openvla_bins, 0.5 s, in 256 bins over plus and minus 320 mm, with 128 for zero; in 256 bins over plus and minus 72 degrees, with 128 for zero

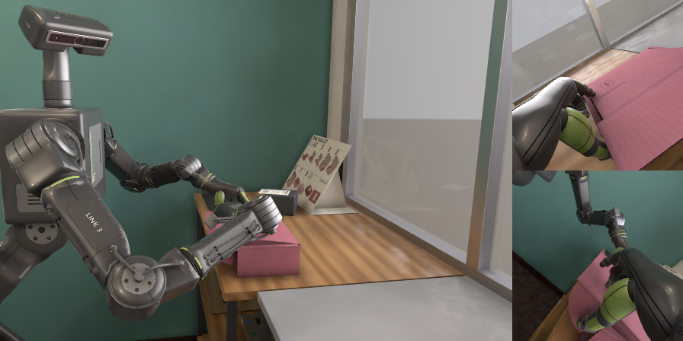R -87 165 1075, -25 74 63, -36 -67 65, 64, tips 16 -6 123, 15 103 124, 6 44 74, -10 41 66, -21 39 59. L -54 144 1276, 29 95 -12, -95 31 9, 65, tips 16 7 124, 15 -103 125, 6 -43 74, -10 -40 66, -21 -39 60. Base. Camera 444, 2 -98 -17

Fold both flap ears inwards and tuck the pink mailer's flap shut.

128 132 128 126 126 127 168 128 128 128 128 128 128 128 128 128 128 128 128 128 128 128 127 130 129 127 132 125 164 128 128 128 128 128 128 128 128 128 128 128 128 128 128 128 128 128 128
